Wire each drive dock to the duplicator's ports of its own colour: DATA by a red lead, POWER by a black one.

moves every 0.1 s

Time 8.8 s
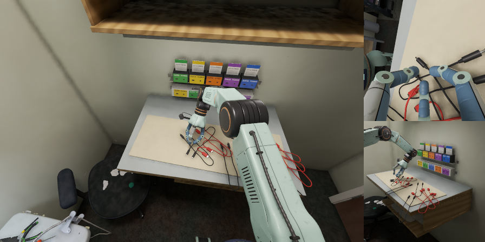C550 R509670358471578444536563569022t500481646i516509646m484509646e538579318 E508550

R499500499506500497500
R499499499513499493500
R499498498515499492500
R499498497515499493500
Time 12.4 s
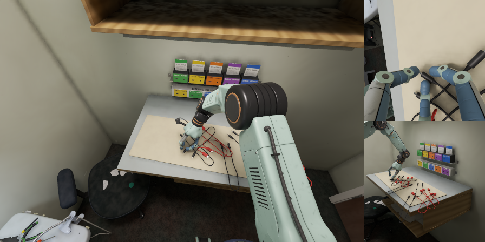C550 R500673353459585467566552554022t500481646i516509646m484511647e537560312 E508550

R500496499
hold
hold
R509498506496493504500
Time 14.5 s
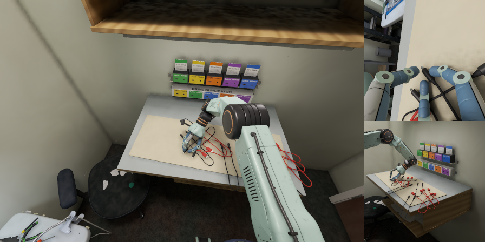C550 R503678351450564442543577548022t500481646i516509646m484509646e542584320 E508550

R501505501m500501501
R500505500i500503501
hold
Ri500506501m499506502
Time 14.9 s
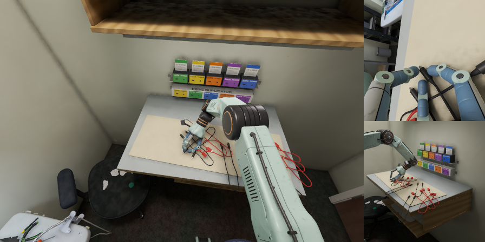C550 R503679352450564443542577548020t500481646i516505646m484505646e542585320 E508550

hold
Ri500507502m499507502
Ri487497498m512497498
Ri480493490m520492490
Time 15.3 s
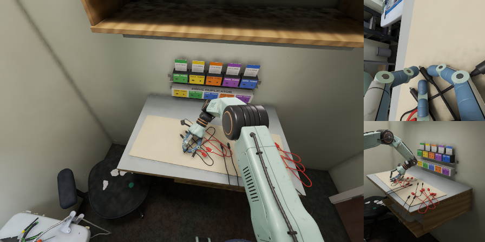C550 R503679352450564443542576549018t500481646i515505646m485505646e542585320 E508550

R499503499i482493491m518493491
Ri487498493m513498493
Ri488501495m513500495
hold
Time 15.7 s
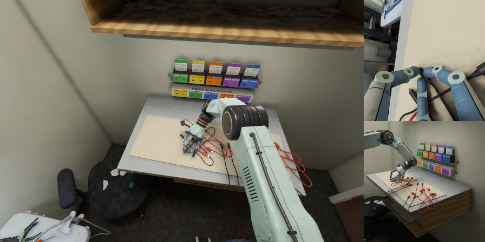C550 R503679352450564443543577548011t500481646i511501644m489501644e542585320 E508550

hold
hold
hold
hold
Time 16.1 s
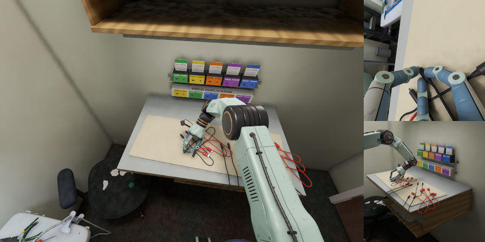C550 R503679352449564443543576548012t500481646i511502644m489502645e542585320 E508550

hold
R500498500
R500496500
R500492500
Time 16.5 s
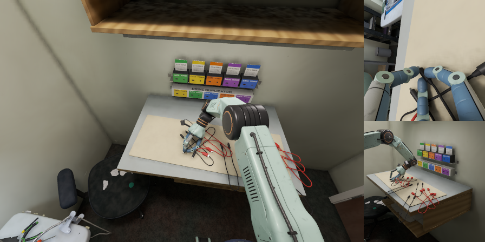C550 R503678352449564443543576548012t500481646i511502644m489502645e542584320 E508550

R500489500
R500485500
R500484500
R500482500
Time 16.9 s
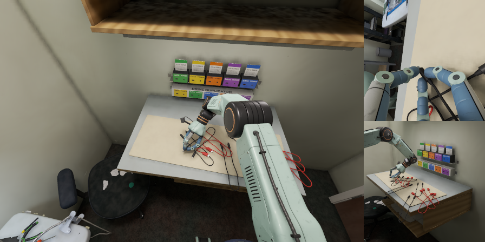C550 R503673352449565443543576548012t500481646i511502644m489502645e542579319 E508550

R500483500
R500490500
hold
R500500500
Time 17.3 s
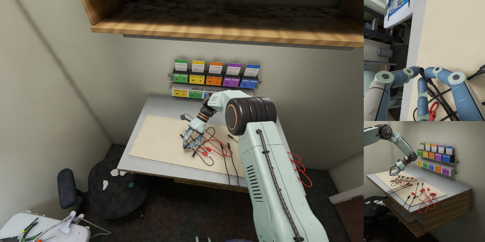C550 R503668352450564443543576548012t500481646i511502644m489502645e542576318 E508550

hold
Ri489497496m512497495
Ri479493486m520493487
Ri478493485
Ri479495486m520495487
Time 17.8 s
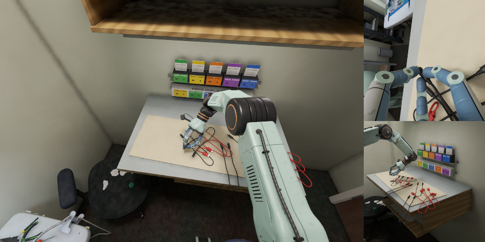C550 R503668352449564443543577548011t500481646i510499643m489499644e542576318 E508550

Ri481498489m519498489
hold
hold
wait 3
R502494504501508499500
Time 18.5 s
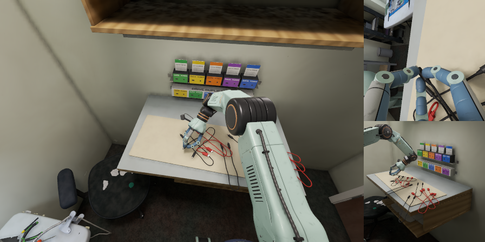C550 R503668352449564443543577548011t500481646i510499643m489499644e542576318 E508550

R503489509502516498500
R504487511503519498500
R504488511502519498500
R505489512502518498500
